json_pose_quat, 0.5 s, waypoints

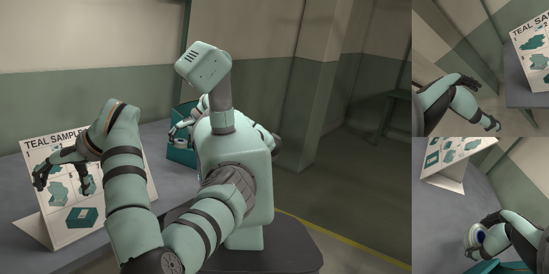R 140 -503 907, 1 -1 -100, 100 3 1, 49, tips 13 10 105, 18 71 105, 3 72 105. L 439 220 1052, 5 -15 -99, -99 10 -6, 75, tips 13 5 104, 18 -83 106, 3 -83 106. Base. Camera 284 960 1441, -15 -93 -32, -98 12 14
{"right": {"position": [0.140, -0.503, 0.907], "rotation": [0.006, 0.696, 0.718, 0.000], "gripper": 0.049, "thumb": [0.013, 0.010, 0.105], "index": [0.018, 0.071, 0.105], "middle": [0.003, 0.072, 0.105]}, "left": {"position": [0.439, 0.220, 1.052], "rotation": [0.032, 0.667, -0.741, 0.072], "gripper": 0.075, "thumb": [0.013, 0.005, 0.104], "index": [0.018, -0.083, 0.106], "middle": [0.003, -0.083, 0.106]}, "base": [0.000, 0.000, 0.000]}

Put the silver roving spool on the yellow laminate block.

{"right": {"position": [0.055, -0.561, 0.913], "rotation": [0.001, 0.788, 0.616, -0.002], "gripper": 0.034, "thumb": [0.015, 0.039, 0.098], "index": [0.017, 0.052, 0.103], "middle": [0.004, 0.061, 0.103]}, "left": {"position": [0.439, 0.221, 1.052], "rotation": [0.032, 0.667, -0.741, 0.073], "thumb": [0.012, 0.004, 0.104]}}
